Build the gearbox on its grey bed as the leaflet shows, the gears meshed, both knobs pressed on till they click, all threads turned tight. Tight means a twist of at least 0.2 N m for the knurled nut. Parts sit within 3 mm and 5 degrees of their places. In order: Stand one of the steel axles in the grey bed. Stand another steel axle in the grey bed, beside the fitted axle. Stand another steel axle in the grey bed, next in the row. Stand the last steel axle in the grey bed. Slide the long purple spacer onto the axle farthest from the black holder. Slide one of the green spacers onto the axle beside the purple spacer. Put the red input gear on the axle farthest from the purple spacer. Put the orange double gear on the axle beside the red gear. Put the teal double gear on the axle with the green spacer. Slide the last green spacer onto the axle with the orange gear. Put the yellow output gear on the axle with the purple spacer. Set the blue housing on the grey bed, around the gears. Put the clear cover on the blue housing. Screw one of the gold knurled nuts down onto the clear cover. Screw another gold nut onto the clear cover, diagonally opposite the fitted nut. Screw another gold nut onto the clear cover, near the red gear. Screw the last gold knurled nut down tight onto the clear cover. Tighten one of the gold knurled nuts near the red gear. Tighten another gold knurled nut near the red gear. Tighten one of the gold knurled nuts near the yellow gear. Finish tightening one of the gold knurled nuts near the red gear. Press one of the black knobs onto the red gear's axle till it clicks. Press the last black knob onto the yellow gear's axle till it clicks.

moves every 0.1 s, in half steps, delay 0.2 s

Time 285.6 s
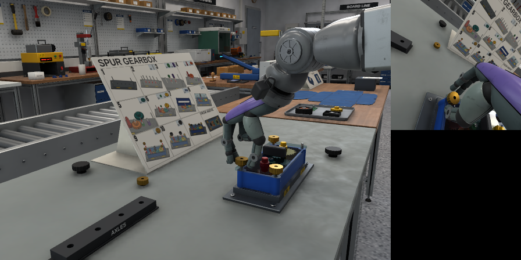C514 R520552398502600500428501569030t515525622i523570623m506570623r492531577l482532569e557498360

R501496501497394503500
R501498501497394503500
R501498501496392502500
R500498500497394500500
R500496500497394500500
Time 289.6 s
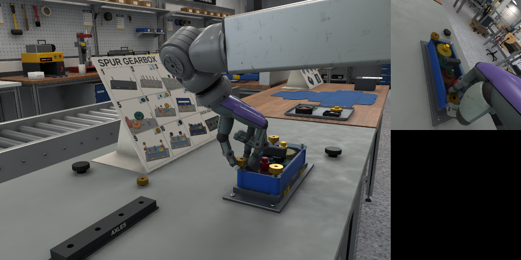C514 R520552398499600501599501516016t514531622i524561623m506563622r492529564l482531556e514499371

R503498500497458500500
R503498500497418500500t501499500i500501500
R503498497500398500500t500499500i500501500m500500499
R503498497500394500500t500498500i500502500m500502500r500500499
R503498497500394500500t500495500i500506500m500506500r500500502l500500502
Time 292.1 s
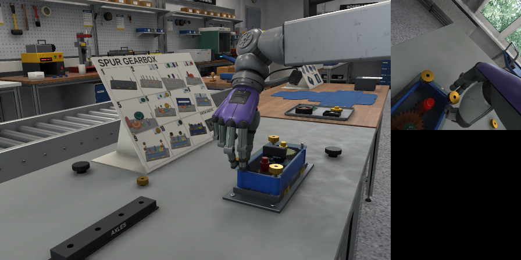C514 R520552398500600502460501408029t515526622i524569623m507570623r491531578l482532570e545499402

R501494499499470499500t500505500i500498500m500496500
Rt500502500m500495500
Rt500502499i499498500m500499500
R501498499499504499500t501508497i499494499m499497498r500499498l501500499
R501498499500536500500t501513495i498492498m499495497r500499496l502499496
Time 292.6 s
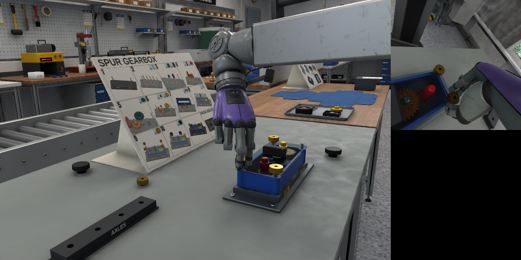C514 R520552398500600501501501400020t515530623i524565623m507565623r491531578l482532570e532499405

R503498500500578500500
R503496500499602501500t501513496i499492498m500494498r500499496l502499496
R501496499500608503500t502514496i499491498m500493498r500499496l501499496
R501496499501608501500t502515495i498490498m500492498r500499496l501499496
R501496499501606501500t502516495r500499496l501499496
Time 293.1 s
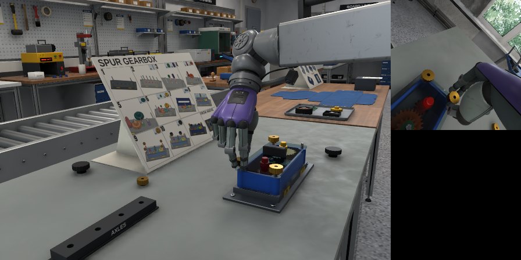C514 R520552398501600500446500416017t515532622i524563623m506565622r492530574l483531565e543499404

R501496499501608501500t502517494r500499496l501500496
R503498500501608501500r500499496
R501498501501608501500t503517494r500499496
R501496501501608501500r500499496l500500498
R501496501503606500500
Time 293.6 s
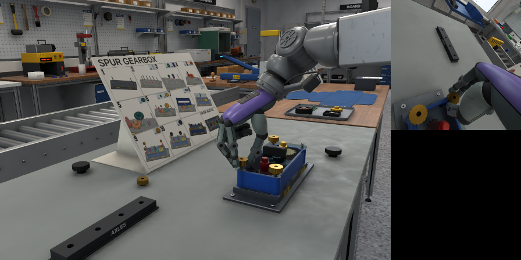C514 R520552398501600499400501499017t514531622i524562623m506563623r492529569l484530559e561499384

R501498501503602500500
R503498500503604500500r500500497l500501500
R503496500501602501500
R501496501503604500500
R501498501501606499500
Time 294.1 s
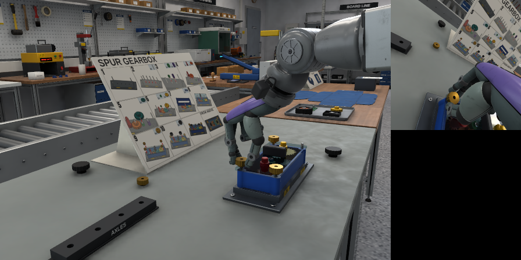C514 R520552398500600499443501582017t515531622i524562623m506563623r492528566l483531557e557499360

R501498501501608499500
R503496503501608499500
R503496503500610497500
R503496500499608499500
R504496501499608499500
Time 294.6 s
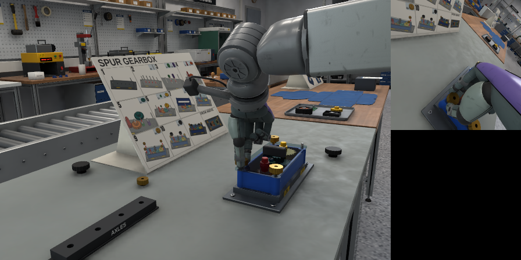C514 R520552398499600500537500593017t514531622i524561623m506563623r492528565l483531557e536499354

R503496500497610497500
R503496500497610497500
R503496500496608499500i499494499
R503496500496574499500t503508498i499497500m500497499
R503498500496524499500t501500500i499500500m500499500r500500501
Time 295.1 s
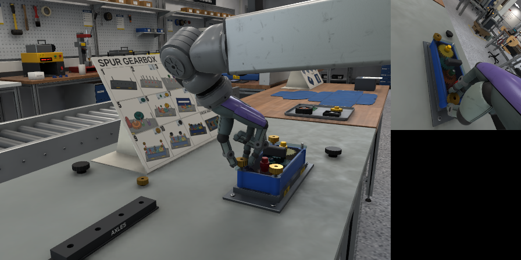C514 R520552398499600502598500519017t513531622i524561623m506563623r492528565l483531557e514499370

R504498498497468500500t501499500i500501500m500500499r500500501
R503498500497424500500t501499500r500500499
R501498499500402500500t500499500i500501500m500501500r500500499
R503498497500394500500i500502500m500502500
R504498496500392500500t499496499i500506500m500506500r500500501l500500501
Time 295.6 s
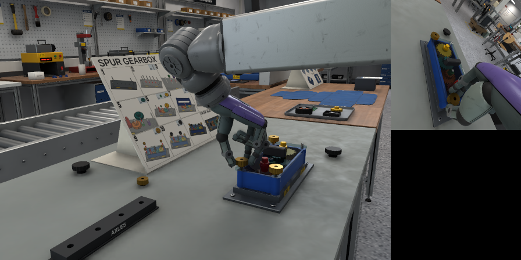C514 R520552398500600500595500532021t514528622i524563623m506565622r492528566l483531557e514499372

R503498497500392500500t501496499i500507500m500506500r500500503l500499505
R503498497500394500500i500505500m500503500r499502507l499500509
R504500498501394501500t502499500l499500506
R504500498500394503500t501501500l500501504
R504498498500394503500r500501503l500501502
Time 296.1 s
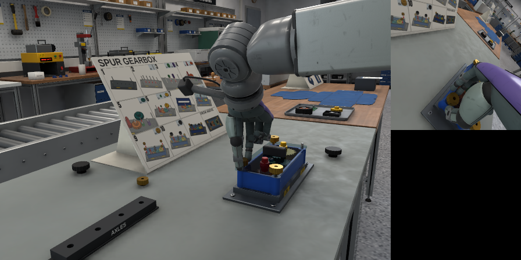C514 R520552398501600499525500597031t514524622i524570623m506570623r492529571l482531563e533499355

R503498500500392503500r500501503l500501502
R504498501500394503500r500501503l500501502
R504498501500396503500r500501503l500501505
R504496501499394504500
R501496501497392503500
